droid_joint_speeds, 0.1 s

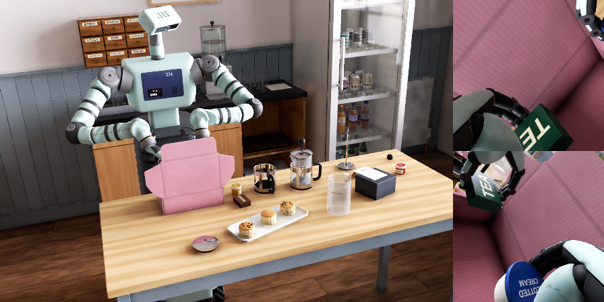R joints 41 44 -51 115 54 -76 61, 453 -85 139, 7 5 -100, 85 52 9, 44, tips 13 10 104, 18 67 105, 4 66 105. L joints 50 37 -59 112 58 -103 102, 457 78 135, -1 1 -100, -100 8 1, 44, tips 13 -11 104, 18 -67 105, 3 -67 106. Torso joints 340. Base. Camera 2139 -282 897, -89 25 -38, 29 96 -6

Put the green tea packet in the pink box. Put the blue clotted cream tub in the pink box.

[0.00, -0.09, -0.04, -0.08, -0.08, 0.03, 0.00, 0.64, 0.000, 0.000, 0.000, 0.000, 0.000, 0.000, 0.000, 0.000, 0.000, -0.01, -0.12, -0.05, -0.12, -0.08, -0.05, 0.10, 0.64, 0.000, 0.000, 0.000, -0.008, 0.010, 0.001, 0.010, -0.002, 0.000, 0.000, 0.000, 0.000, 0.00]
